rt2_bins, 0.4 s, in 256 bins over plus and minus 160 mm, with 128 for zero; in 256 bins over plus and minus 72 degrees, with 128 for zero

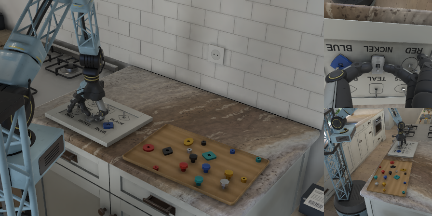R 706 46 942, 1 5 -100, 37 93 5, 26, tips 0 -26 158, 30 109 168, 0 23 160, -30 109 168. Camera -863 -718 1913, 85 25 -47, 29 -96 2

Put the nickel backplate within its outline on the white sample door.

0 128 128 128 128 128 128 204 128 124 129 128 132 126 128 133 129 128 132 126
